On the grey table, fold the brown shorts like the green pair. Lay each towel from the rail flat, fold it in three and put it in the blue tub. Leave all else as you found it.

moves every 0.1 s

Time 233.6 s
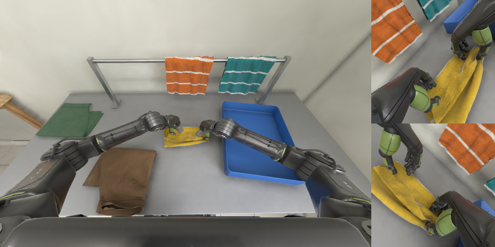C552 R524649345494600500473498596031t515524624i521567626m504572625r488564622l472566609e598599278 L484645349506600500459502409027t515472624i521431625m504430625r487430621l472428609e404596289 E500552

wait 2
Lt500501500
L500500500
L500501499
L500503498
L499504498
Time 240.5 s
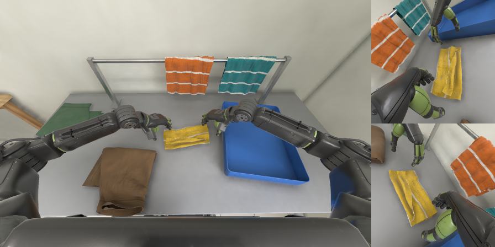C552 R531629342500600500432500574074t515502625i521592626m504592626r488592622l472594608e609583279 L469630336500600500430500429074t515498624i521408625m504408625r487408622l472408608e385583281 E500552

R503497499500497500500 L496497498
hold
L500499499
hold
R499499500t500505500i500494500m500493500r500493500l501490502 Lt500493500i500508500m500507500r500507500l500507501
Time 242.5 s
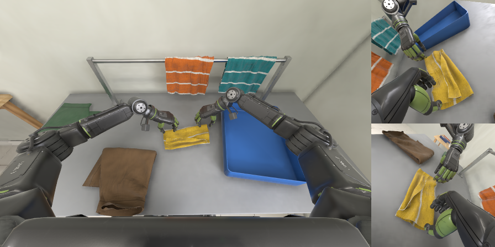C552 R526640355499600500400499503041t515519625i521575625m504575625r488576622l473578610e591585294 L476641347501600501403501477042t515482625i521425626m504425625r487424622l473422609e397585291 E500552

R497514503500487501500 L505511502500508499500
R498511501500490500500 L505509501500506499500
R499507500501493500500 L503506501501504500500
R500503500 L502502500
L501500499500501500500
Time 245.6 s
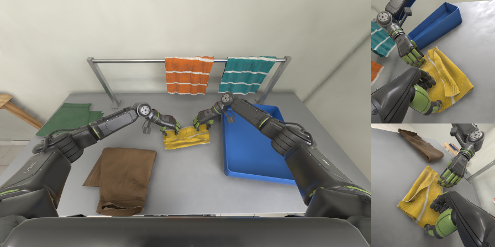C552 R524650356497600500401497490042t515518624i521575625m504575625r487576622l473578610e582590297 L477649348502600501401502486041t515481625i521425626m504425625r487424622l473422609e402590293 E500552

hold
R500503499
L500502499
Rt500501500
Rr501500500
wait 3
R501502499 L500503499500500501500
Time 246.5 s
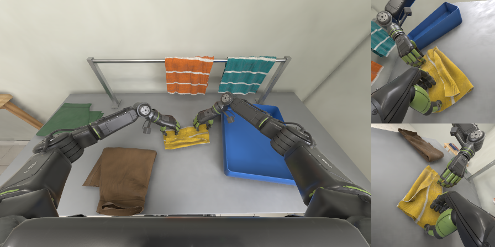C552 R524650356498600500401498490042t515518624i521575625m504575625r488576622l473578610e582590297 L477650348502600501401502486041t515481624i521425626m504425625r487424622l473422609e402590293 E500552

Rr500495500l500495500 L501502499500500502500t500499500i500501500r500506500l500506500
R500502498t500509499i500495500m500498500r500494500l500493500 L501502499t500492499i500505499m500502500
R499502498t501518497i499491499m500495499 L501502499t501484497i500508498m500504499
R498502498t502527493i499486497m500493498r500496500 L502502499t502475493i500513497m500506498r500502500l500502500
R498502498t502525492i499486496m500492498r500495500l500496500 L502502499500500499500t502475492i500513497m500508498r500503500l500503500
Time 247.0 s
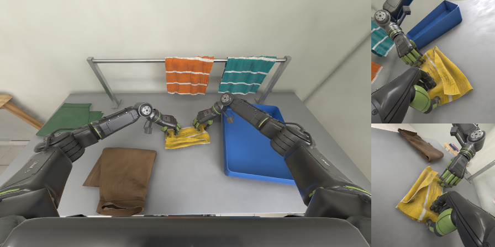C552 R524650356497600500401497489019t516535622i521567624m504570624r488570622l473571610e582590297 L478650348501600501401501486021t516467622i521433624m504429624r487430622l473428609e403589293 E500552

R499502498i500489497m500492499r500494500l500495500 L501502499t502483494i500511498m500507499r500504500l500504500
R499501498500500501500t501507498i500492499m500493500r500494500l500494499 L500501499t501491497i499510498m500506499r500505500l500505500
Rr500495500 L500502499t501494499i499510498m500505500r500505500l500505500
R500502499t500506498i500491498m500496499r500495500l500496500 L501502499m500505500r500504500l500504500
R500503499t500506498m500496499r500495500l500496500 L501503499500500500500t501492498i500510498m500505500r500504500l500504500
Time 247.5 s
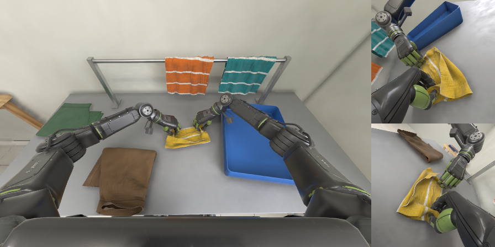C552 R522650356496600500401496489002t517544619i521560624m504562624r487564622l473564609e581590297 L479650348502600501401502486002t516455618i520438624m504437623r487437622l472435609e403590294 E500552

R499503499t500508497i500491497m500495499r500495500 L501503499t501491497i500511497m500505499r500504500l500503500
R499503499499500500500t501510496i500490497 L501503499t501490496i500512496m500505499l500503500
Rt501511496i499489497m500496499r500496499l500499500 L501503499t501489496i499513496m500506499r500503500l500503500
R500502498t501512495i499488496m500495499l500498500 L502503499500500500500
R499503498t501513495 L502503499t502488495r500502500
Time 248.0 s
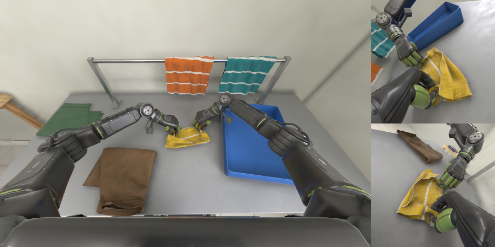C552 R521650356495600499401495489001t517544620i520560624m504560624r487560622l472561609e580591297 L480650349503600501401503486000t516455620i520439625m504440624r487441622l472440609e404590294 E500552

R499503499t501514495i500487496r500497500l500498500 L501503499t502487494i500514495m500506498r500503500l500502500
R499502499m500495498 L502503499
R498502498500500500500t501514494i500486495m500494498r500497500l500498500 L502502499500500500500i500515495
Rt501515493i499485495 L502502499t502486494
hold
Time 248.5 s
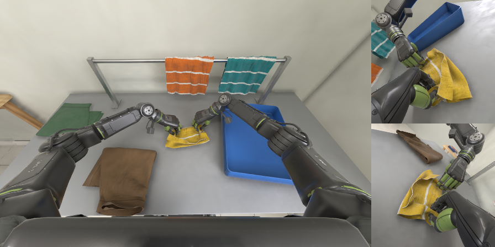C552 R520650356495600500401495489000t517545620i521560625m504559624r487557622l472558609e580591297 L481650349503600501401503486000t516455620i521439625m504440624r487443622l472442609e405590294 E500552

Rm501494498r500498500l500499500 Lm501506498r500502499l500501500
Rt501516493i500485494
Rm501493498l500499500
Ri499484494r500498499 L500503498t501485494i499515495
Ri499484494
Rt501517492l500499500 Li499516494
R501500499r500498500 L499501499t502484493m500507497r501502500l500501500
R501497499499501499500 L499498499499500500500i500517494
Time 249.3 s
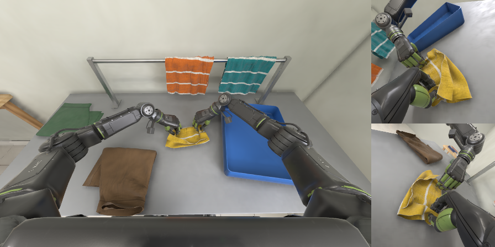C552 R520650356495600499401495489000t518544621i521560625m504558625r487555622l472556609e580591297 L481650349503600501401503486000t516455620i520439626m504441625r487444622l472443609e405590294 E500552

R501493498m500493497 L499494499
R501489498500500499500 L499490499
R501485499501501499500 L499486499m500507497l500501500
R501484498 L499484499500501500500r500502500
R501483498500501500500 L500484499500502500500
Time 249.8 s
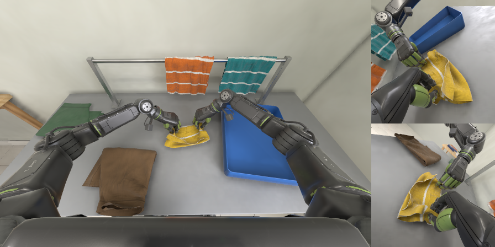C552 R521643355496600500400496491000t518544621i522560626m504558625r487554622l472555609e583589297 L481644348503600500401503487000t517455621i522439626m504441625r488446622l472445609e403588294 E500552

R502484498t500518492 L500484499500502500500t501483492
R501484497500501500500 L499484500500502500500m501507497
R500485496 L499485500r500501499
R500486496500501500500i498482494m500492497r501499500l500499500 L499485500500501500500i498518493
R501487496 L499486500500501500500
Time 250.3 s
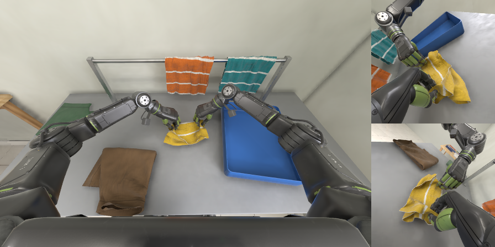C552 R521636354496600500400496493000t517545621i520560626m504558625r487554622l472555609e586586296 L480636349503600500401503490000t517455621i521439626m504441625r488446622l472445609e402585295 E500552

R501490496500501500500 L500490500500501500500
R500493497t501519491i500482493m501492496r500498499l500499500 L500493499
R500496499
hold
L500499499
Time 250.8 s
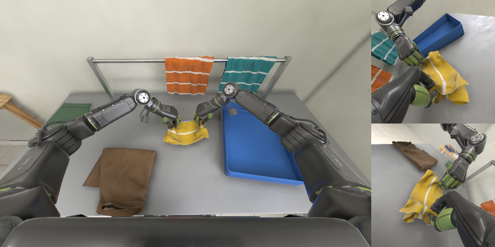C552 R521633353496600499400496493000t517544621i521560626m504557625r487553622l472554609e588585296 L480633349503600500400503491000t516455621i520439626m504441625r488446622l472445609e402584296 E500552

hold
hold
R501495497 L501495498500501500500
R501491495500501500500 L501491498
R503485494500502500500 L502485497500502500500
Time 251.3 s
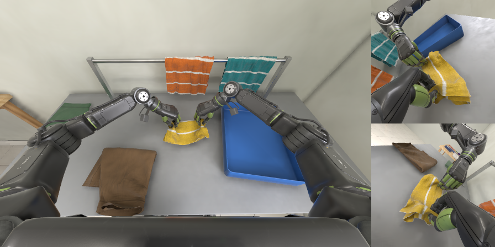C552 R521631352496600499400496494000t517544621i521560626m504557625r487553622l472554609e589585296 L481631348503600500400503492000t516455621i520439626m504441625r488446622l472445609e402583296 E500552

R504481491500502500500 L503481495500502500500
R505479488500502500500e513490497 L504479493500503500500
R505479486500502500500 L505478492500503500500
R506480485500502500500 L506480491500503500500
R507483484499503500500 L507484489500503500500e500492504
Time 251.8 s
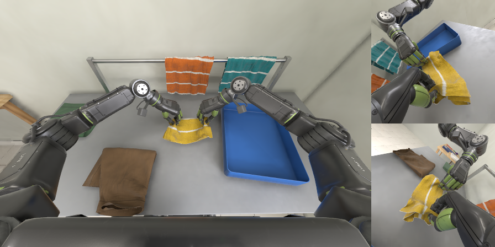C552 R524620345496600500400496498000t517544621i521560626m504557625r488553622l472554609e596580293 L483620345503600500400503498000t517455621i520439626m504441625r488446622l472445609e401579298 E500552

R508486483499503500500 L507486488500503500500
R509488481500503500500 L508488487500503500500
R509489479500503500500 L509488485500504500500
R510489478500504500500 L510489484500504500500
R511490478500504500500 L511490482500503500500
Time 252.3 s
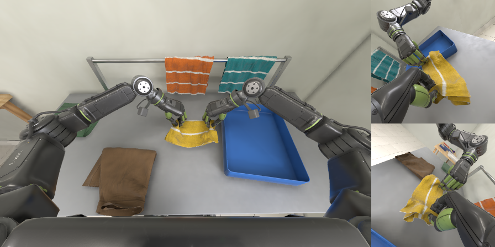C552 R529614335496600500400496505000t517544622i521560626m504557625r488553622l472554609e606578285 L488614337503600500400503504000t517455621i520439626m504441625r488446622l472445609e401577299 E500552

R511492477499503500500 L511492480500503500500
R511494476499503500500 L511494481500503500500
R510495477500503500500 L511495482499503500500
R509497481500502500500 L509497484499503500500
R507498486499502500500 L506498487500502499500
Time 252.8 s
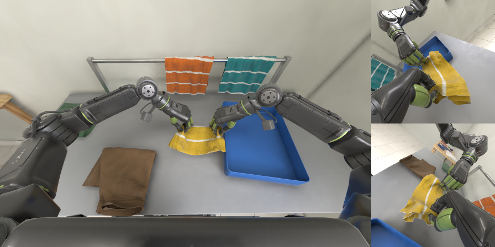C552 R535612324496600500401496510000t517544622i521560626m504557625r488553622l472554609e615575275 L494612328503600499401503510000t517455621i520439626m504441625r488446622l472445609e403577300 E500552

R503499492 L503499492
L500499497500500500500
R499499499
hold
hold
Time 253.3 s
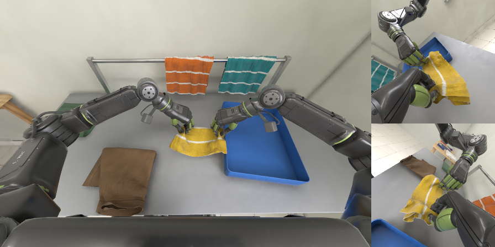C552 R535612322496600499401496511000t517544622i521560626m504557625r488553622l472554609e616575274 L495612326503600499401503510000t517455621i520439626m504441625r488446622l472445609e403577300 E500552

B500497500
B500489500
B500478500
B499467500
B499459500
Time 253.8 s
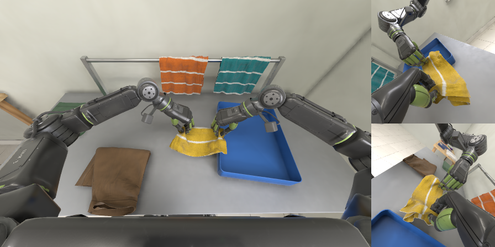C552 R536612322497600499401497511000t517544622i521560626m504557625r488553622l472554609e616575273 L496612326504600499401504510000t517455621i520439626m504441625r488446622l472445609e402577300 E500552

B499452501
L501499499 B499447501
B499444501
B499442500
B499443500
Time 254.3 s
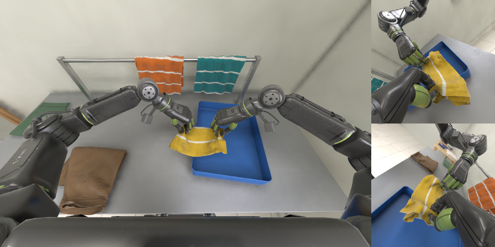C552 R535612322496600499401496511000t517544622i521560626m504557625r488553622l472554609e613575274 L495612327503600499401503510000t517455621i520439626m504441625r488446622l472445609e400577300 E500552

B499445500
B499449501
B499454501
B499462500
B500471500
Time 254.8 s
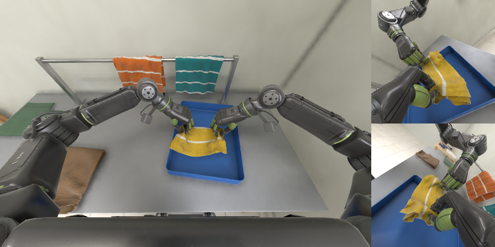C552 R534612322496600499401496511000t517544622i521560626m504557625r488553622l472554609e613575274 L494612327503600499401503510000t517455621i520439626m504441625r488446622l472445609e400577300 E500552

R497499499501500499500 B500481500
B500491500
hold
hold
hold
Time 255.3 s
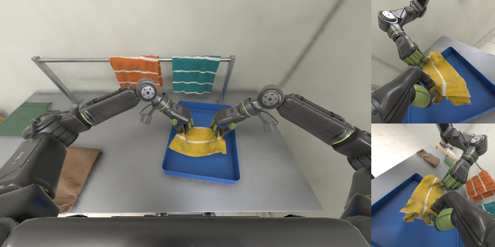C552 R535612322497600500401497511000t517544622i521560626m504557625r488553622l472554609e616575274 L494612327504600499401504510000t517455621i520439626m504441625r488446622l472445609e403577300 E500552

hold
hold
hold
hold
hold
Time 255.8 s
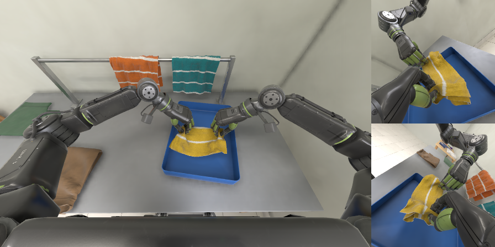C552 R535612322497600500401497511000t517544622i521560626m504557625r488553622l472554609e616575274 L495612327503600499401503510000t517455621i520439626m504441625r488446622l472445609e403577300 E500552

R499501496 L499502497
R500504494 L500505495
R500508491500501500500 L500508492500501500500
R500511489 L500510491
R500513488500501500500 L500513490500501500500
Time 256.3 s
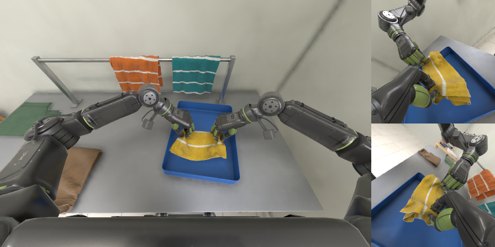C552 R535616319496600500401496512000t517544622i521560626m504557625r488553622l472554609e617576271 L495616324503600499401503511000t517455621i520439626m504441625r488446622l472445609e402579299 E500552

R500515489 L500515490501501500500
R500516490500501500500 L500516491501501499500
R501516491 L500516492500502499500
R500516492500502500500 L500517493
R500517493 L501516495500501500500
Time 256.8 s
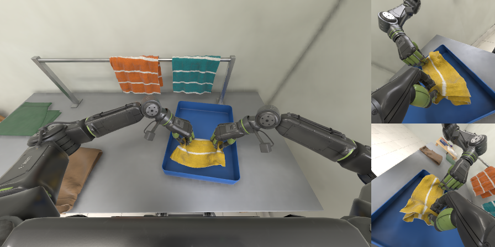C552 R536626314496600500401497514000t517544622i521560626m504557625r488553622l472554609e619578266 L495626320504600499401504514000t517455621i520439626m504441625r488446622l472445609e402584296 E500552

R500517494 L500517495
R500517496 L500518496
R500518497 L499518496
R500518498 L500518497
R499518499 L500518499
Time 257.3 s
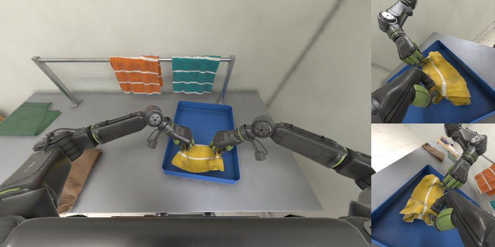C552 R536636313496600500401496514000t517544622i521560626m504557625r488553622l472554609e619581264 L496636318504600499401504514000t517454621i520439626m504441625r488446622l472445609e402589294 E500552

R500517501 L500516501
R501515503 L500515503
R500512505 L500513506501500500500
R500510505 L500510506
R500507504 L500507504
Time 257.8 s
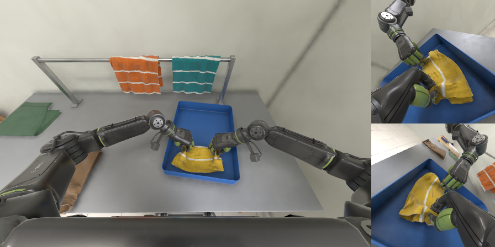C552 R536644315496600500401497514000t517544622i521560626m504557625r488553622l472554609e617585265 L496644321504600500401504514000t517454621i520439626m504441625r488446622l472445609e404592293 E500552

R500503502 L500503501
hold
hold
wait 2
R499500499 L499500500
R499501500 L499501500
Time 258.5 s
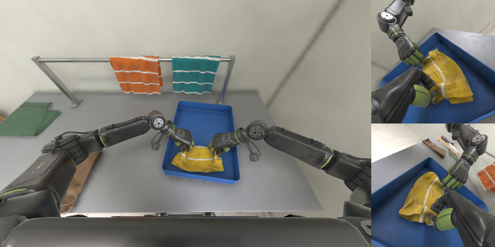C552 R536645316497600500401497514000t517544622i521560626m504557625r488553622l472554609e616585265 L496645321504600500401504514000t517454621i520439626m504441625r488446622l472445609e405592293 E500552

R499502500 L500503500
R499503500 L499504500
R500504500 L499504500
R500504500 L499503500
R499503500 L500503500
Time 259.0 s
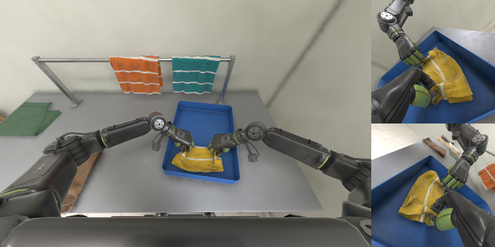C552 R537647316497600500401497514000t517544622i521560626m504557625r488553622l472554609e616586265 L496647322504600500401504514000t517454621i520439626m504441625r488446622l472445609e405593293 E500552

R499501500 L500502500
R500500500i499482493
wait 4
L499500499
hold
hold
hold
Rt501516493i500484494m500493497l500501500 L498500499t501486494i500516494r500499500
R501499499t500506498i500490496m500496498r500502500l500503500 L497500500t500497499i501510497m500503499r500497500l500497500
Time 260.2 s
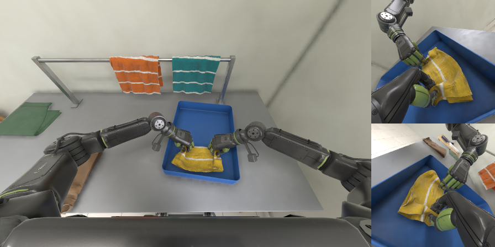C552 R537648316497600500401497514000t517544622i520560626m504557625r488553622l472554609e615587265 L496648322504600500401504514000t517454621i520439626m504441625r488446622l472445609e405594293 E500552

R502499499t498491502i501500499m500503500r500509500l500509500 L497500500t499510503i501501499m500498500r500493500l500494500
R502499499t498490503m501502500r500506500l501507500 L497500499t498511503m500499500r500495500l500494500
R501499499t498485503i501506500m501507500r500509500l500508500 L497500499t498517503i500495499m500494500r500492500l501493500
R501499499t499492501i500503500m500503500r500503500l500504500 L497500500t499511502i500497500m500498500r500497500l500496500
R502499498t500493500i500506500m500506500r500507500l500507500 L497499500t500509501i500494501m500494501r500494500l500493500
